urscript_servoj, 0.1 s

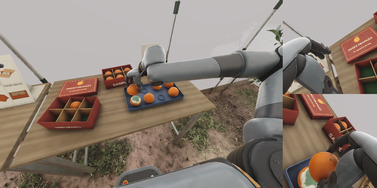R joints 87 75 -81 133 70 -53 52, 510 -54 153, -1 0 -100, 81 58 -1, 39, tips 16 9 123, 27 83 125, 6 45 64, -14 43 56. L joints 66 126 -47 104 -69 69 -164, 460 411 339, 1 0 -100, -98 -17 -1, 96, tips 17 13 122, 29 -106 123, 6 -107 125, -18 -107 121. Torso joints 601. Base. Head -12 47. Camera 129 -16 506, 67 -14 -73, -20 -98 0
servoj([1.5243, 1.3105, -1.4081, 2.3298, 1.2161, -0.9316, 0.9027]) # right
rq_move(152) # right
set_thumb([0.016, 0.009, 0.123]) # right
set_index([0.027, 0.083, 0.125]) # right
set_middle([0.006, 0.045, 0.064]) # right
set_ring([-0.014, 0.043, 0.056]) # right
servoj([1.1433, 2.2053, -0.8279, 1.8222, -1.2017, 1.2111, -2.8697]) # left
rq_move(0) # left
set_thumb([0.017, 0.013, 0.122]) # left
set_index([0.029, -0.106, 0.123]) # left
set_middle([0.006, -0.107, 0.125]) # left
set_ring([-0.018, -0.107, 0.121]) # left
set_torso([0.601])
set_base([0.000, 0.000, 0.0000])
set_head([-0.2016, 0.8160])

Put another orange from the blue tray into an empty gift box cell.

servoj([1.5869, 1.1452, -1.4326, 2.2913, 1.1491, -0.9975, 1.0621]) # right
rq_move(193) # right
set_thumb([0.017, 0.020, 0.123]) # right
set_index([0.026, 0.072, 0.125]) # right
set_ring([-0.013, 0.042, 0.057]) # right
servoj([1.1441, 2.2065, -0.8292, 1.8209, -1.1991, 1.2110, -2.8720]) # left
set_base([0.000, 0.000, -0.0004])
